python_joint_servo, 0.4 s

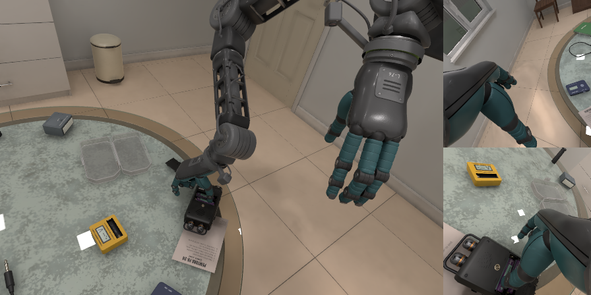R joints 10 48 -55 101 11 -80 119, 373 -312 38, -6 15 -99, 42 -89 -16, 53, tips 14 0 124, 15 92 125, 6 44 74, -10 40 66. L joints 103 3 -107 114 70 -97 138, 385 -59 379, 0 -1 -100, -89 -45 0, 96, tips 15 12 123, 21 -106 124, 4 -106 125, -13 -107 122. Torso joints 505. Camera 720 -44 620, -64 -39 -67, -63 76 16
right.servo_j([0.174, 0.845, -0.968, 1.765, 0.192, -1.397, 2.083])
right.gripper.move(0.053)
right.move_thumb(0.014, 0.000, 0.124)
right.move_index(0.015, 0.092, 0.125)
right.move_middle(0.006, 0.044, 0.074)
right.move_ring(-0.010, 0.040, 0.066)
left.servo_j([1.792, 0.047, -1.867, 1.987, 1.220, -1.693, 2.413])
left.gripper.move(0.096)
left.move_thumb(0.015, 0.012, 0.123)
left.move_index(0.021, -0.106, 0.124)
left.move_middle(0.004, -0.106, 0.125)
left.move_ring(-0.013, -0.107, 0.122)
torso.move(0.505)

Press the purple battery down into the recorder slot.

right.servo_j([0.173, 0.826, -0.975, 1.737, 0.180, -1.389, 2.083])
right.gripper.move(0.040)
right.move_thumb(0.016, 0.004, 0.124)
right.move_index(0.016, 0.093, 0.125)
left.servo_j([1.792, 0.049, -1.867, 1.991, 1.220, -1.694, 2.414])
